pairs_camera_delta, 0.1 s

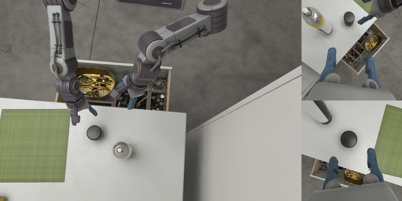R -264 67 857, 9 66 75, -88 41 -26, 72. L -86 -17 761, -41 41 82, -40 -89 24, 72. Base. Camera 973, 0 -24 -97

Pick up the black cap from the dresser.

R: position x=+9 y=+22 z=+8 rotation rx=+0.8 ry=+11.7 rz=+12.9 | L: position x=-2 y=+4 z=+3 rotation rx=+0.5 ry=-1.4 rz=-1.4 | base forward=+0 left=+0 turn_left=+0.0
